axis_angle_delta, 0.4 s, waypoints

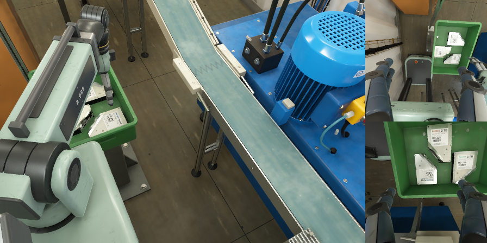R 412 -377 820, -3 10 -99, 100 0 -3, 126, tips 0 -73 146, 12 72 147, -12 72 147. L 532 -96 1065, 0 0 -100, 0 -100 0, 126, tips 0 75 145, 12 -74 147, -12 -74 147. Camera -241 -299 1523, 49 -29 -82, -45 -89 5

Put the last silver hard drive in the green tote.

right position: -0.4 -0.4 1.4; rotation: 0.60 0.80 -0.07 0.2; thumb: 0.0 -0.3 0.0; index: 0.0 0.2 0.0; middle: 0.0 0.2 0.0
left position: 0.0 0.0 0.0
